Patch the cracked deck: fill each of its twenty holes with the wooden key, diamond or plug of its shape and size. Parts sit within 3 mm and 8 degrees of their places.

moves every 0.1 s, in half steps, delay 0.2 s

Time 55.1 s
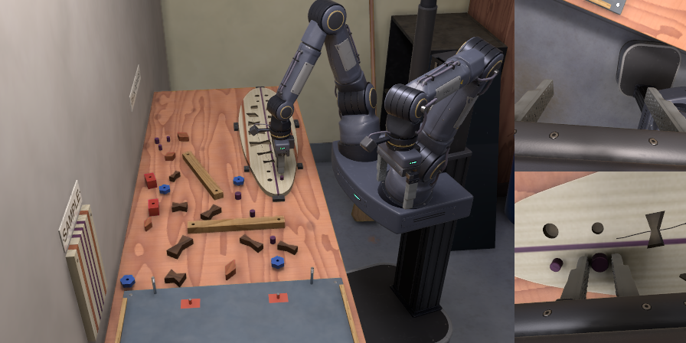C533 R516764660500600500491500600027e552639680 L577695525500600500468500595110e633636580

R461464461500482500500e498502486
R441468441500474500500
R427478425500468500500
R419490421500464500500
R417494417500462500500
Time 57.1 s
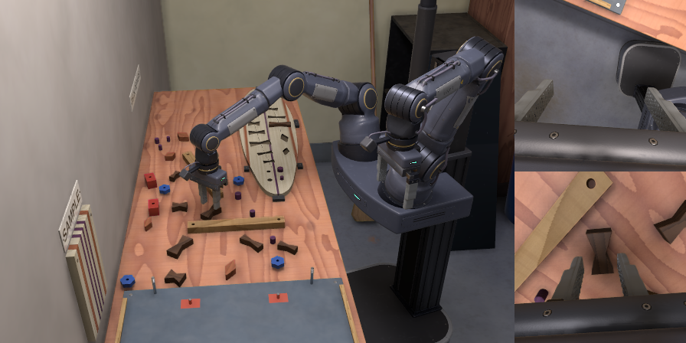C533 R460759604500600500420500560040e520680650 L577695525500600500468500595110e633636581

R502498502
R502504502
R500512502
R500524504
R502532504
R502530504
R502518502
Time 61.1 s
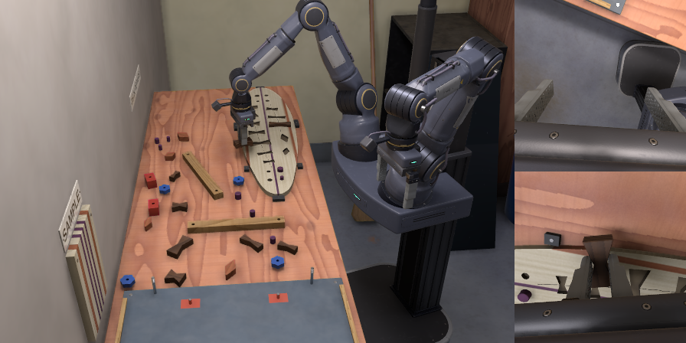C533 R485752692500600500468500595019e543641699 L577695526500600500468500595110e633636580

R532504611500522500500
R532506605502522500500
R531512598500520500500
R527518582500516500500
R517522558500512500500
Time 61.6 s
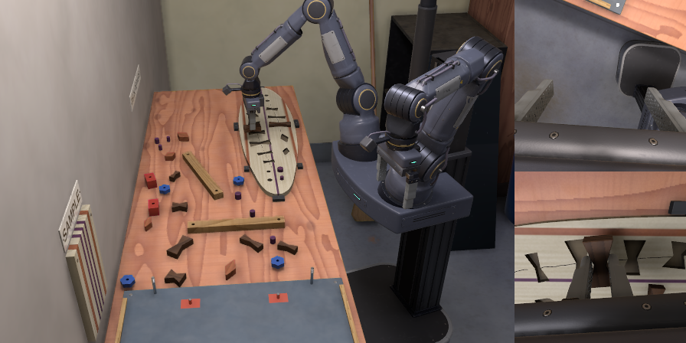C533 R493754719500600500487500599019e548640709 L577695526500600500468500595110e633636580

R511522534502508500500
R506518516
R504510506
R502504500
hold
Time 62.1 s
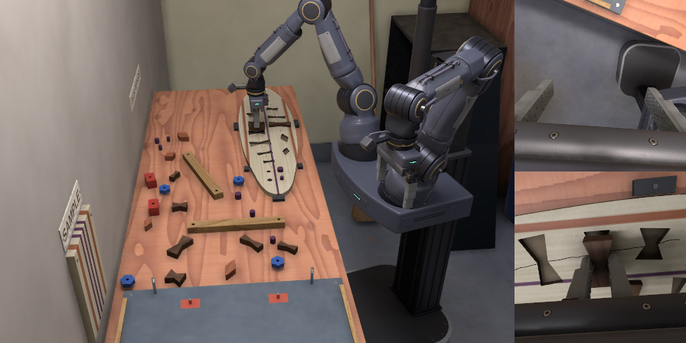C533 R496759728500600500494500600019e545642711 L577695526500600500468500595110e633636580

hold
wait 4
R500500498
hold
hold
hold
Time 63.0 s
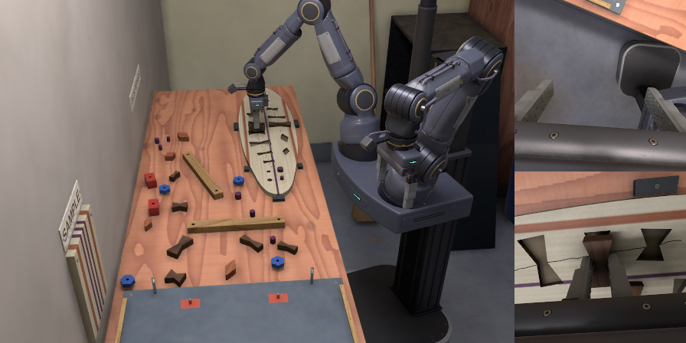C533 R495759728500600500494500600019e545642711 L577695526500600500468500595110e633636580

R502506500
R502512500498500500500
R502516500
R502514500
R502512500
R502512500
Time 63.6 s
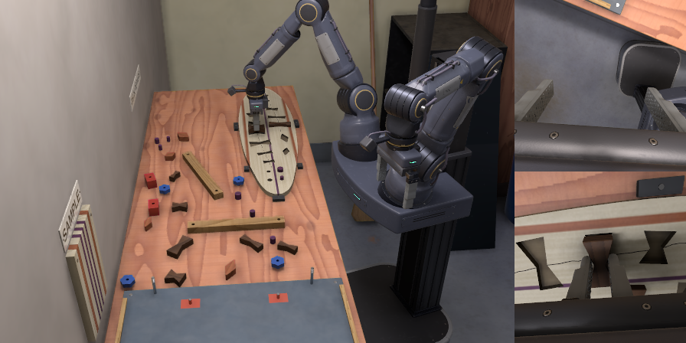C533 R495762728500600499494501600019e542643711 L577695526500600500468500595110e633636580

hold
hold
hold
R502508500
R502514500
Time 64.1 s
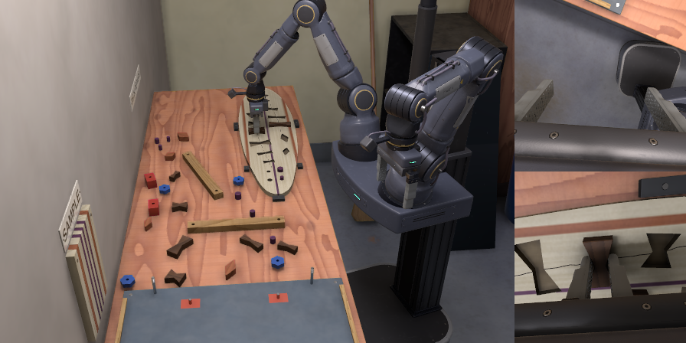C533 R495764728500600500494500600019e541644711 L577695526500600500468500595110e633636580

R502516500
R502516500
R502518500
hold
hold
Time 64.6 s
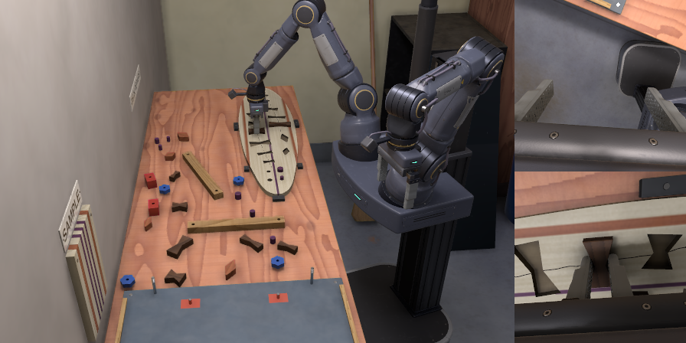C533 R495765728499600499494500600019e540644711 L577695525500600500468500595110e633636580

R502508500
R502500500500500498510
R502498500500500498508
hold
hold
hold
